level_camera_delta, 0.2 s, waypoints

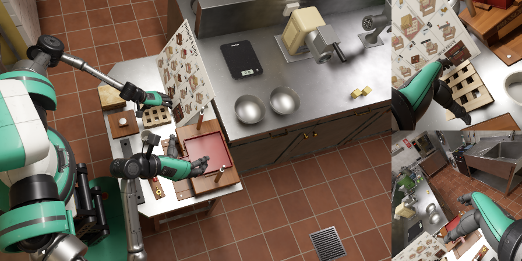R 59 888 352, 34 56 76, 84 18 -51, 96, tips 15 -12 123, 21 106 124, 4 106 125, -13 107 122, -28 104 102. L -68 1378 730, 0 100 0, -95 0 -31, 96, tips 15 30 112, 21 -123 113, 4 -124 114, -13 -124 110, -29 -120 90. Base. Camera 1424, 8 90 42, 100 -9 0

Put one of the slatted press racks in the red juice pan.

R499500500500500500500 L500516500500500498500t500501500i500500501m500500500r500501500l500499499 B500500500
